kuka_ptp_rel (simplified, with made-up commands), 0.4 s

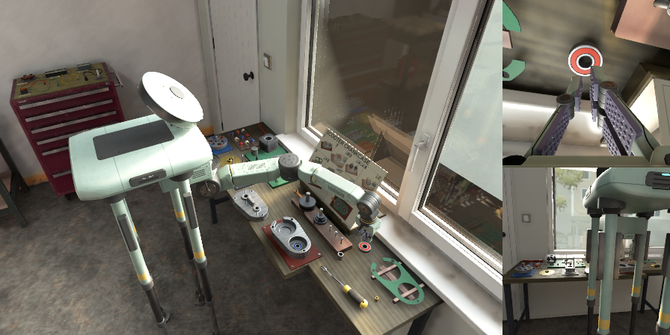R joints 16 97 97 57 94 88 95, 761 -442 59, 23 8 -97, -22 98 2, 10. Torso joints 591. Base. Camera -81 -1151 1209, 33 73 -60, 90 -44 -4

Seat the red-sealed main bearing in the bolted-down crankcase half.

PTP_REL {A1 1.32, A2 -2.26, A3 -4.22, A4 -9.87, A5 -7.39, A6 3.25, A7 16.99}
GRIP(62.6)
